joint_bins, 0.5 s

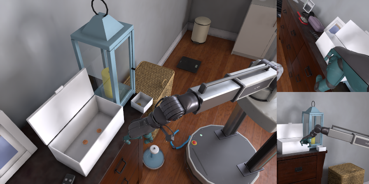R joints -15 104 220 -19 -67 29, 831 166 100, 6 -1 -100, 98 -21 6, 32, tips 15 12 109, 15 83 110, 7 36 86, -8 31 78, -19 32 71. Torso joints 697. Camera 948 560 844, -20 -65 -73, -95 30 0

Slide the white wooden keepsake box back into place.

done
